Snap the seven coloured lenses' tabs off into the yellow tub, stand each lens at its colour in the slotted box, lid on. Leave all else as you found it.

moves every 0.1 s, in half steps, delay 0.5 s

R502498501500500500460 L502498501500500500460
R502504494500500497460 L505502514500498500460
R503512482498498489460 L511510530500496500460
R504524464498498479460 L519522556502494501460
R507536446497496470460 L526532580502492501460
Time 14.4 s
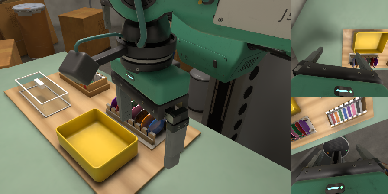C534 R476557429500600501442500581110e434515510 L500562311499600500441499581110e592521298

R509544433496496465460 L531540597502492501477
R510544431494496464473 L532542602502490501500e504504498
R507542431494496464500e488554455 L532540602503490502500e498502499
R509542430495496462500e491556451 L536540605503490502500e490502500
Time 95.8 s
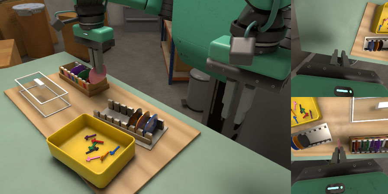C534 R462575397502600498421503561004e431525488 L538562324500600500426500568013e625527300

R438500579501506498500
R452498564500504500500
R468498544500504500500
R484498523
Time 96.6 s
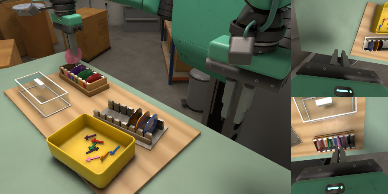C534 R437575429503600497427504568004e433531523 L538561324500600500426500568013e625527300

hold
hold
hold
R503500500
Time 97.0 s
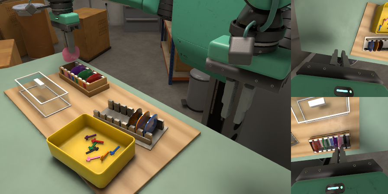C534 R435575431503600498428504569004e433531524 L538561324500600500427500568013e625527300

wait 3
R503514502
R503532502497500500500
R500546503
R500548503e499514502
R502544501
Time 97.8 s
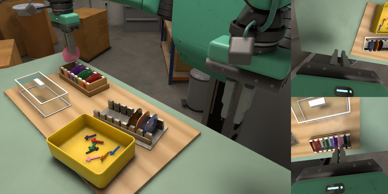C534 R435575430503600498428504569004e433531524 L538561324500600500427500568013e625527300

R502536501
R502532501
R502528501
R502516501
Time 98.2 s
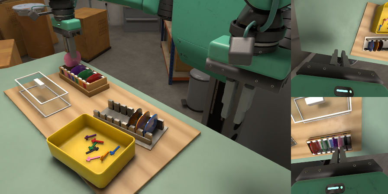C534 R435583431503600497427504569004e433535525 L538561324500600500426500568013e625527300

hold
hold
hold
hold
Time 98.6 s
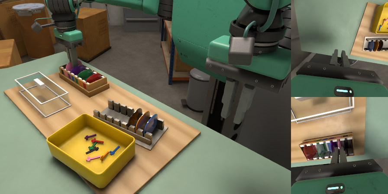C534 R436590430503600497427504569004e433537525 L538561324500600500426500568013e625527300

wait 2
R502500501500500500510
R502500501500500500508
L502500501
hold
R500490503
R500474503
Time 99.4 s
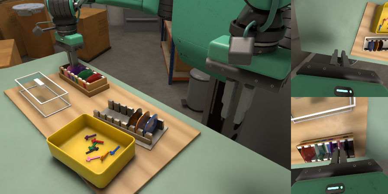C534 R436592430503600497428504569004e433538525 L538561324500600500426500568013e625527300

R502458501
R503450500
R511456488
R527470470502498501500
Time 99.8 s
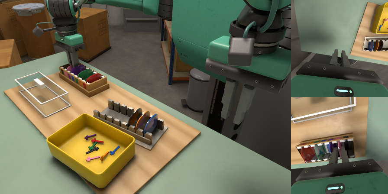C534 R436592430503600497427504569012e433538525 L538562324500600500426500568013e625527300

R545486448502496501500e488480442 L502498501
R560494430500494500500e487480419
R569500421500492500500e488484407
R571502418502492501500
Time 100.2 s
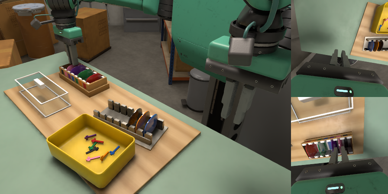C534 R436583430503600496428504569012e433535524 L538562324500600500426500568013e625527300

R571502418502494501500
R571500418499494502500
R571502418499492502500
R570502420500492500500e513490396
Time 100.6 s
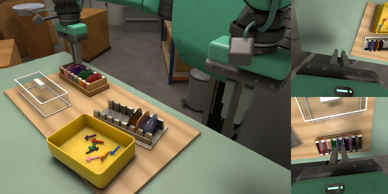C534 R446581418502600497425503566012e430531509 L538562324500600500426500568013e625527300

R570502420500492500500e519488398
R568500419499494502500
R570500420499494502500
R570500420500492500500
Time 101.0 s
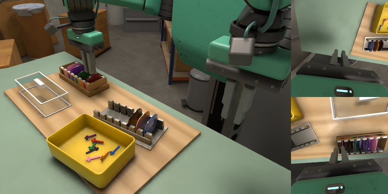C534 R460582401501600498422502563012e430529486 L538562324500600500427500568013e625527300

R570502420500492500500
R566502422499494502500
R558500433499494502500
R545498451e536496442
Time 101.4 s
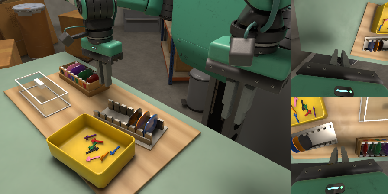C534 R475582383501600499419501559012e435527465 L539562324500600500426500568013e625527300

R527498473498498499500
R510498490
hold
hold
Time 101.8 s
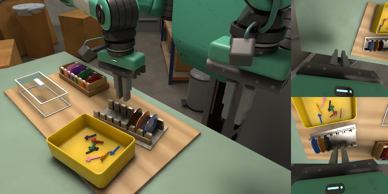C534 R489583366500600500416500554012e445527445 L539562324500600500426500568013e625527300

hold
hold
R502514504502498501500
R501532506
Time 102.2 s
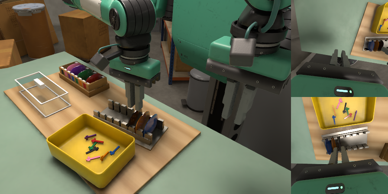C534 R494583360500600500415500553012e447526441 L539562324500600500427500568013e625527300

R501542506
R499538504
R500522503
hold
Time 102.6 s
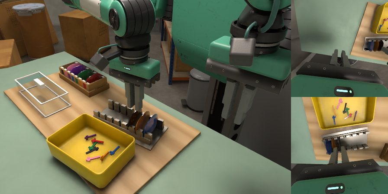C534 R494584360500600500415500553012e447527441 L539562324500600500426500568013e625527300

hold
R500498503499500502488
hold
hold
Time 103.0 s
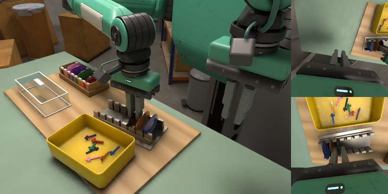C534 R494592360500600500415500552012e447531440 L538562324500600500426500568013e625527300

hold
R500496503
R500482503
R500464503
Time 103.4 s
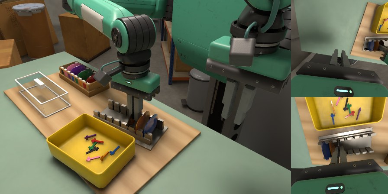C534 R494592360499600500415499552004e447531440 L539562324500600500426500568013e625527300

R500448503
R499442504
R492442514
R481446526
R462464549500504497500
R444482568500506497500e460494572
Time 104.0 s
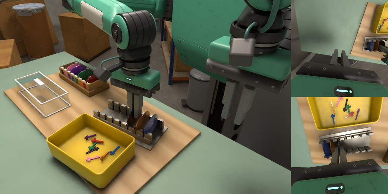C534 R494587360499600500415499552004e447528441 L538562324500600500426500568013e625527300

R433496580498506499500e455500586
R430498583500506500500e458502593
R432500584500508500500
R432500584500508500500
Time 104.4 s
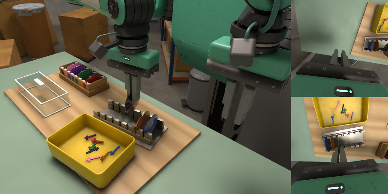C534 R491576364499600500415499552004e445523447 L539562324500600500427500568013e625527300

R432498584500506500500
R430498583501506498500
R429498585501506498500
R429498585500506500500e489510601
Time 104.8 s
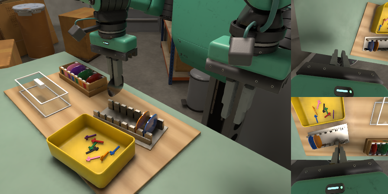C534 R477575380500600499417501556004e436523467 L538562324500600500427500568013e625527300

R432498584500506500500e495510600
R432498584498508499500e501510597
R432500584498508499500
R430498583500506500500
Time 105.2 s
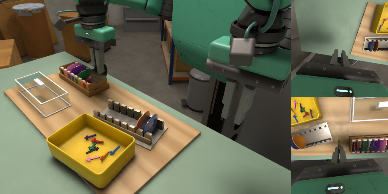C534 R463575397501600499420502561004e430527488 L539562324500600500427500568013e625527300

R432498581500506500500
R437498578500506500500
R450498563500506500500
R466498544
